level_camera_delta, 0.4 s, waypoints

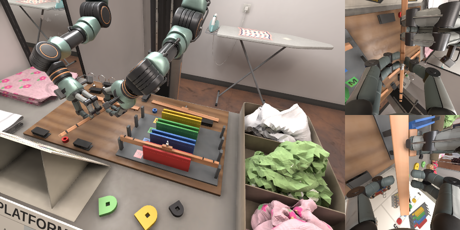R -238 415 456, 60 71 -37, 60 -70 -37, 31, tips 0 -24 128, 12 23 130, -12 24 130. L -194 394 501, -60 71 37, -58 -70 41, 4, tips 0 10 145, 12 -11 147, -12 -11 146. Base. Camera 1397, 4 64 76, 100 -6 0

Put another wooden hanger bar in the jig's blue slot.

R498497501500500500503t500498501i500501500m500501501 L500500500500500500496t500478488i500518491m500518491 B500500500
